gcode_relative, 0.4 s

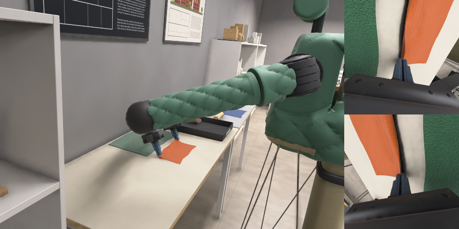R 710 -125 23, -47 -5 -88, 88 9 -47, 2. L 679 125 23, -46 -5 -89, -88 -10 46, 2. Base. Camera 5 1236 618, 47 -84 -28, -86 -50 8

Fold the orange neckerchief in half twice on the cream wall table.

T1 G91 G1 X-0.1 Y0.0 Z-0.4 A0.0 B0.0 C0.0 S37.1
T2 G91 G1 X0.0 Y0.0 Z0.0 A0.0 B0.0 C0.0 S37.0
